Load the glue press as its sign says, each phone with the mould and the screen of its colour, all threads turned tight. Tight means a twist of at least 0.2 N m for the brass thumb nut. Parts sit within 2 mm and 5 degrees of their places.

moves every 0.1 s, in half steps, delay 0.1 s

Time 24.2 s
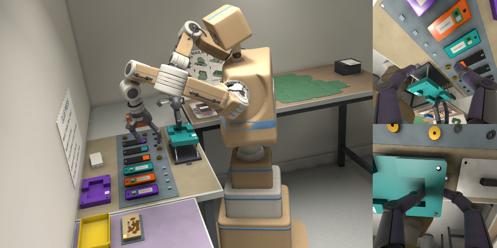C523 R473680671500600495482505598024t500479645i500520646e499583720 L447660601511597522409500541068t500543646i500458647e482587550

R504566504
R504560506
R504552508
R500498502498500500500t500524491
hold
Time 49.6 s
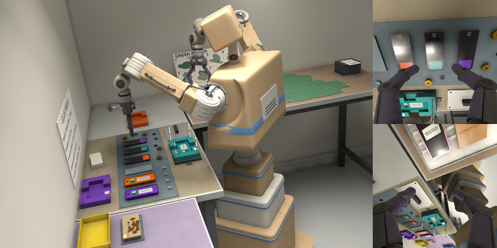C523 R502657754493597477596500472068t500457646i500542647e563585769 L419678666500600500482500598057t500538645i500464646e447593619

L504564496
L504546498e484540501
L502528498e488532501
L502514498
hold
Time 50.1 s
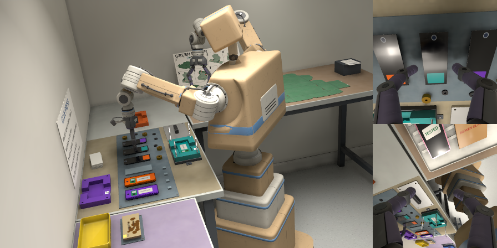C523 R502657754493597477596500472068t500457646i500542647e563585769 L419694666500600500482500598062t500540646i500461646e442604619

hold
hold
L500510496
L500522498
L502524498
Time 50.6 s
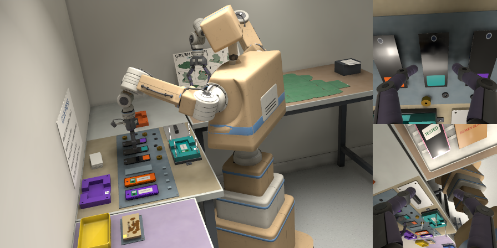C523 R502657754493597477596500472068t500457646i500542647e563585769 L419696666500600500482500598062t500540646i500461646e442605619

L502514498
L502506496
hold
L502498498
hold
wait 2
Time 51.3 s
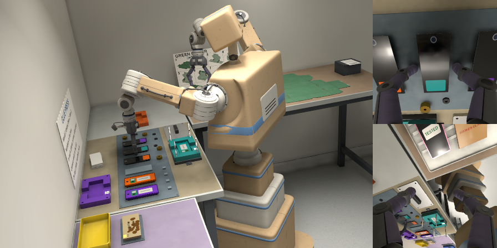C523 R502657754493597477596500472068t500457646i500542647e563585769 L419699666500600500482500598062t500540646i500461646e442607620

Lt500495500i500505500
hold
Lt500495500i500505500
Lt500495500i500505500
Lt500495500i500505500
Lt500499500i500501500
Lt500497499i500506499
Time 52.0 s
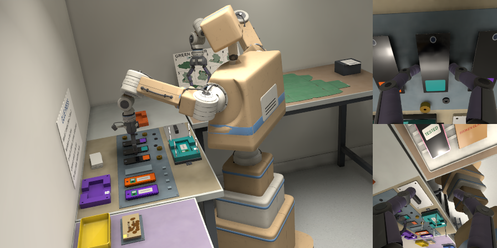C523 R502657754493597477596500472068t500457646i500542647e563585769 L419699666500600500482500598050t500533646i500466647e442607620

Lt500496499i500507499
L502494498i500508499
L502488498
L510476493502496500500t500495499
L521460487500486500500
L547448475500464500500
L578448464500440500500
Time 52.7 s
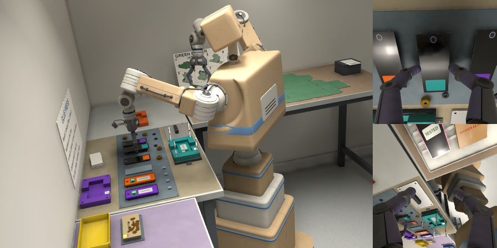C523 R502657754494597477596500472068t500457646i500542647e563585769 L422693665500600500475500597049t500533646i500467647e441602615

L600452455500422500500e495466444
L612458452500414498500e504462454
L620458454500408496500e512454463
L620454458500408496500e515460477
L618452468498408496500e518464493
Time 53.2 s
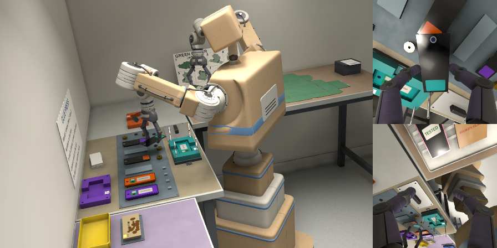C523 R502657754494597477596500472068t500457646i500542647e563585769 L446682655499600501422498562049t500533646i500467647e441593603

L621448478498406496500
L610472490498416496500
L586522497498434496500
L558562501500456496500
L528572501500480498500
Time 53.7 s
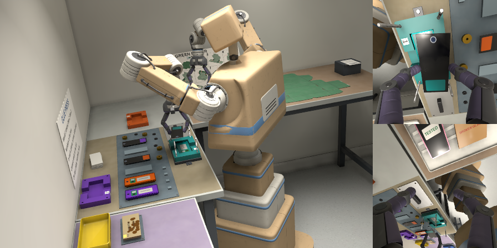C523 R502657754493597477596500472068t500457646i500542647e563585769 L473676651499600500400499492049t500533646i500467647e446588608

L508562498500494498500
L502546496
L502526496
L502508498
hold
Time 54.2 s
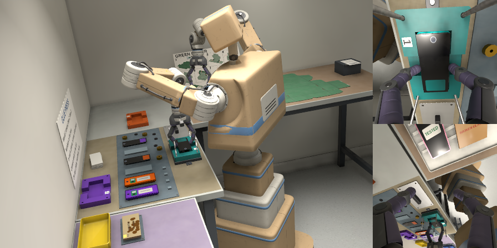C523 R502657754493597477596500472068t500457646i500542647e563585769 L477691651500600500402500482049t500533646i500467647e443598616

hold
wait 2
L500506498t500496500i500506499
L500512498e498506504
L500512498t500497500i500505499
L500508498
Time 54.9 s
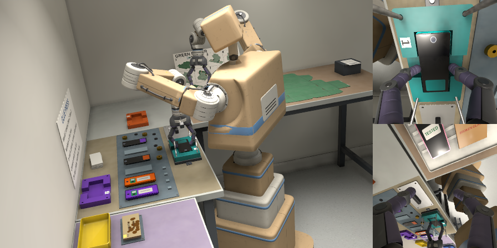C523 R502657754493597477596500472068t500457646i500542647e563585769 L477693651500600500402500483049t500533646i500467647e443599616

hold
Li500504499
hold
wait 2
Lt500499500i500502500
Lt500501500i500500501
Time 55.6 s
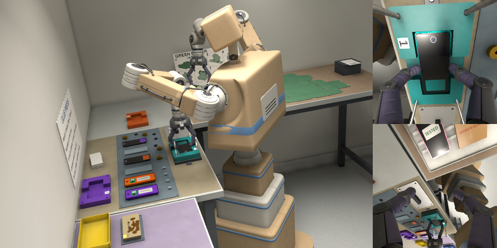C523 R502657754493597477596500472068t500457646i500542647e563585769 L476694651500600500402500483049t500533646i500467646e443599617

Lt500502500i500498500
L502496498t500504500i500496500
Lt500506500i500495500
L500496498i500496500
hold
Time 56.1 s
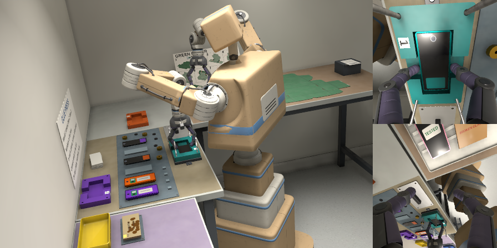C523 R502657754493597477596500472068t500457646i500542647e563585769 L477694651500600500402500483059t500538646i500463647e443599617

hold
L502472496
L502444496
L496416496
L484400497502500500500
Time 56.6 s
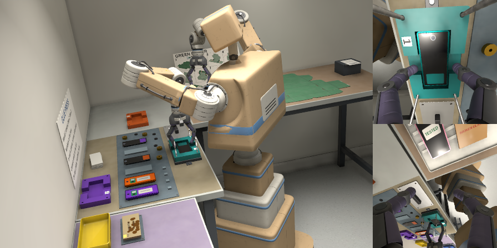C523 R502657754494597477596500472068t500457646i500542647e563585769 L476686651500600500402500483062t500540646i500461647e445592612

L450414499506498502500
L414444499508496502500e494480426
L388482496510496501500e490496428
L380508496512496503500e485510439
L376520497514496505500e479526451
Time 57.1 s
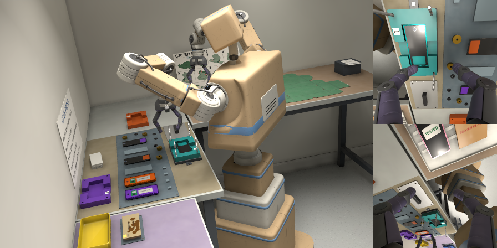C523 R502657754493597477596500472068t500457646i500542647e563585769 L460671651500600506402501481062t500540646i500461647e444586597

L378524496514494505500e478536461
L374526497514494505500e476544469
L376526497512494505500e477546479
L376526497512494505500e481542489
L376526499514496507500e484538499
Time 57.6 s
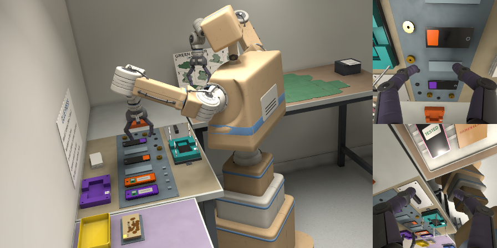C523 R502657754493597477596500472068t500457646i500542647e563585769 L427678651497598518403501476062t500540646i500461647e439595587

L378526498512496507500e486536509
L376524497512494507500e487534521
L384524498512494507500
L394522500512496507500
L416524498510496505500
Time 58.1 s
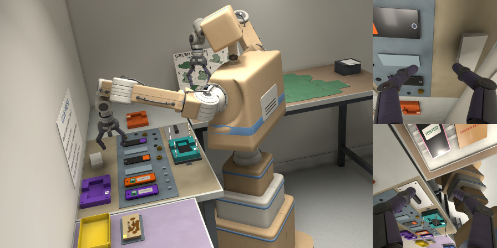C523 R502657754493597477596500472068t500457646i500542647e563585769 L395684651493596528404501472062t500540646i500461647e435604590

L432524500508496506500
L460520500
L480518501
L494510500
L500502500
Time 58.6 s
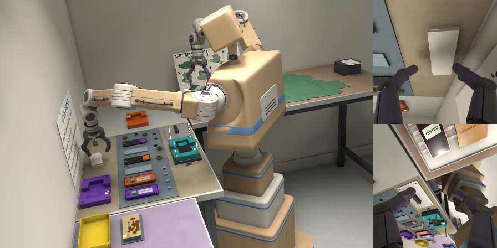C523 R502657754494597477596500472068t500457646i500542647e563585769 L379690651490594533404500470062t500540646i500461647e434612597

L502498498
hold
Lt500505500i500494500
L504500498t500515500i500485500
L504500500
L504502500502498500500
